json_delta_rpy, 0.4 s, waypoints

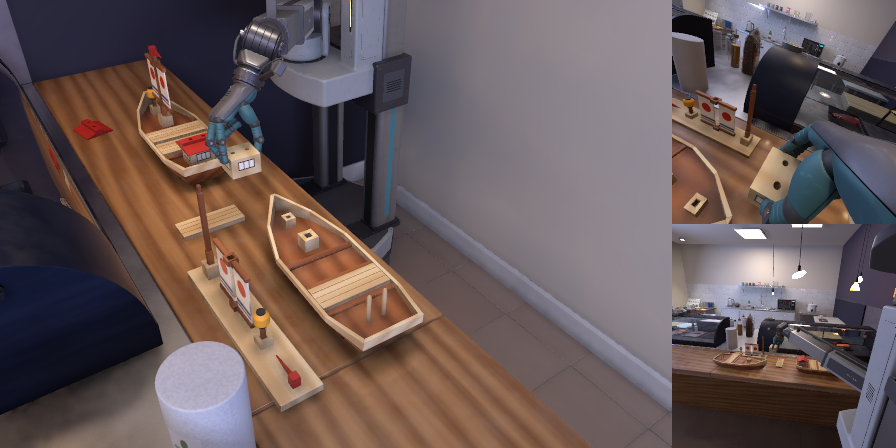R 601 622 187, 1 34 -94, 100 -5 -1, 59, tips 15 9 122, 23 83 123, 7 83 123, -8 29 64, -17 31 57. Base. Camera 1055 1592 787, -47 -65 -60, -81 58 0

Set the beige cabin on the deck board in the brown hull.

{"arm": {"position": {"x": 0.0, "y": 0.7, "z": -0.2}, "rotation": {"roll": -0.1, "pitch": -0.2, "yaw": 0.2}, "grip": 0.48, "thumb": {"thumb_x": 0.8, "thumb_y": 16.8, "thumb_z": -2.3}, "index": {"index_x": -0.1, "index_y": -7.6, "index_z": 0.0}, "middle": {"middle_x": -0.3, "middle_y": -9.4, "middle_z": -1.7}, "ring": {"ring_x": -0.2, "ring_y": -0.2, "ring_z": -0.5}, "little": {"little_x": 0.6, "little_y": 0.0, "little_z": 1.0}}, "base": {"forward": -2.4, "left": 50.7, "turn_left": 0.1}}
